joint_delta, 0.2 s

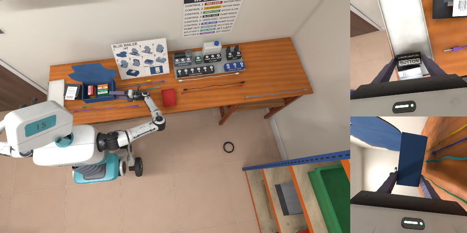R joints 48 66 -73 89 -5 60 -24, 459 -168 914, 15 99 -2, -1 -2 -100, 73. L joints 100 84 -110 129 -106 72 -133, 387 346 832, 25 0 -97, -3 -100 0, 92. Torso joints 302. Base. Camera -200 -592 2217, 32 -3 -95, -10 -100 0

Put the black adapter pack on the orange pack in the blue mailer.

R496498502498505503493490 L500500500502498501502481 B500500500
